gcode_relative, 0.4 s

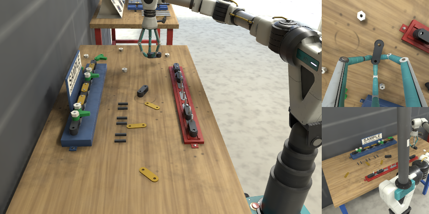R 499 -679 54, 0 -1 -100, 19 98 -1, 22, tips 0 -17 198, 16 9 199, -14 9 199. Base. Camera 713 795 666, -16 -83 -53, -98 17 3

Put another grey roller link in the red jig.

G91 G1 X-19.7 Y74.8 Z16.2 A0.1 B0.1 C16.4 S7.2
